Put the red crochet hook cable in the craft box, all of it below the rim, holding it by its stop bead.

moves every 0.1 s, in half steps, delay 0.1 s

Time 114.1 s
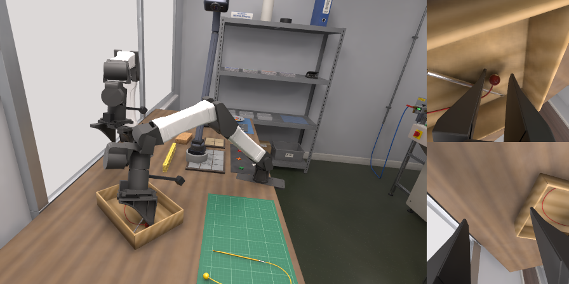C523 R426592447496599484597500476075 L463623385502587451536454419028

L501514506
L501508506
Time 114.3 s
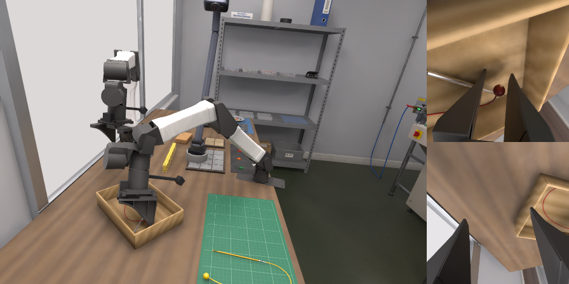C523 R426592447496599484597500476075 L463623385502587451535454419028

L503500504
L503480506
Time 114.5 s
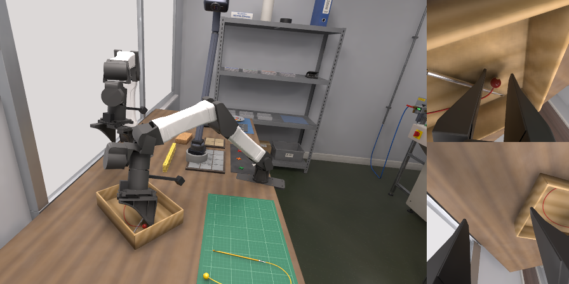C523 R426592447496599484597500476075 L463623385502587451536454419028

L501450508
L505422509
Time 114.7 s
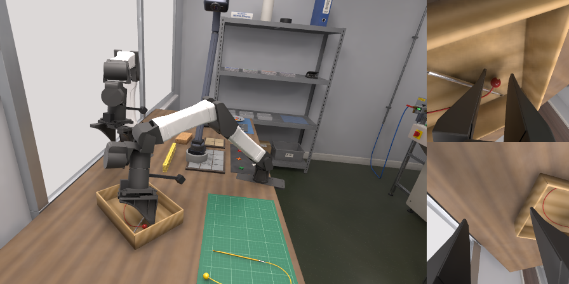C523 R426592447496599484597500476075 L464621386502588452535454418028

L514402514
L528392526
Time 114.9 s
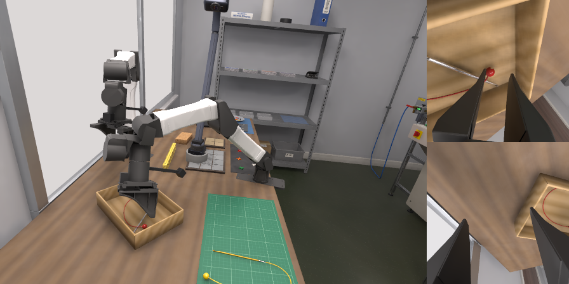C523 R426592447496599484597500476075 L464615386503588452535454418028

L543388540
L552390549
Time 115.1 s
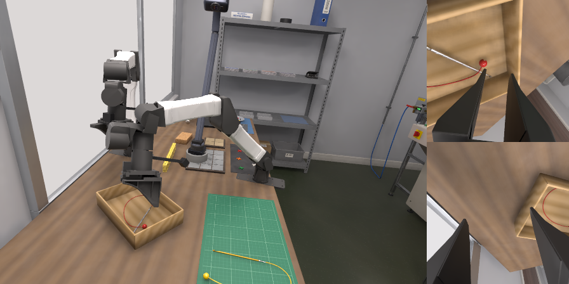C523 R426592447496599484597500476075 L467606388503588453535455418028

L554394550
L547418543502500502500
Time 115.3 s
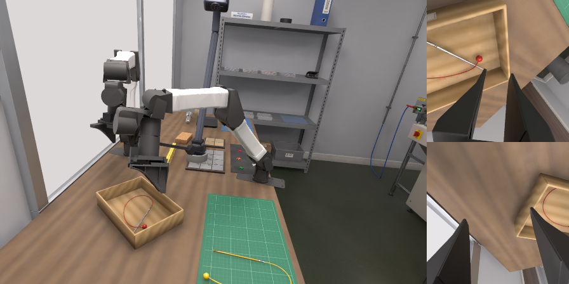C523 R426592447496599484597500476075 L471599391503588452535455418028

L533448531
L519476519
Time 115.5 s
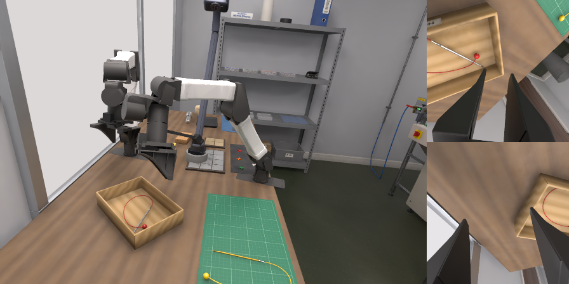C523 R426592447496599484597500476075 L476589395502588452536455418028

L508490513
hold
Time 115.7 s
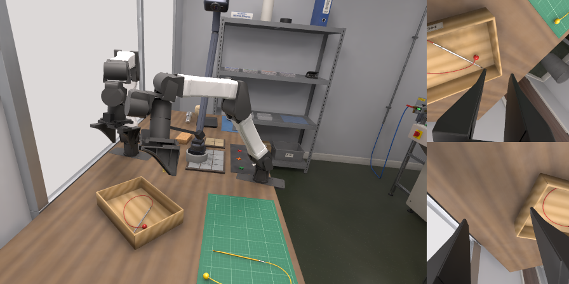C523 R426592447496599484597500476075 L477588396502588453535455418028

hold
hold
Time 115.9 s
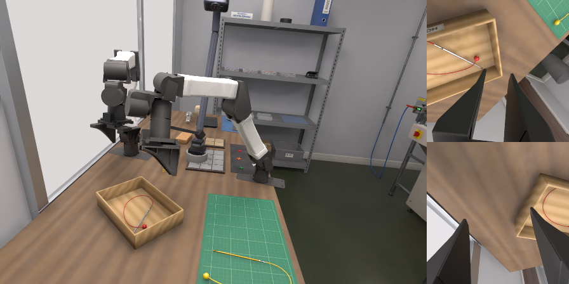C523 R426592447496599484597500476075 L477588396503588453535455418028

hold
hold
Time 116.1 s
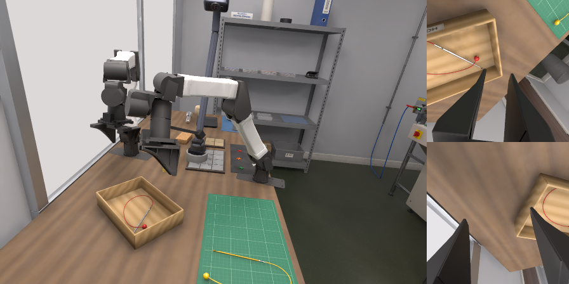C523 R426592447496599484597500476075 L477588396503588453535455418028

hold
hold
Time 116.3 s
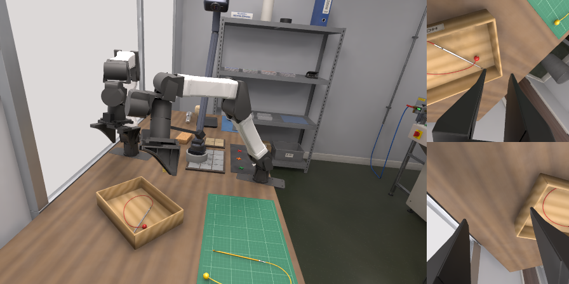C523 R426592447496599484597500476075 L477588396503588453535455418028

hold
hold
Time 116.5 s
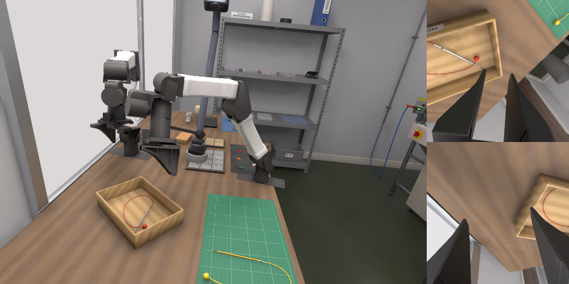C523 R426592447496599484597500476075 L477588396503588453535455418028

hold
hold
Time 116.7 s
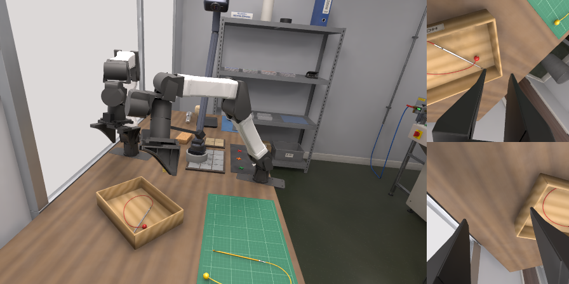C523 R426592447496599484597500476075 L477588396503588453535455418028

done
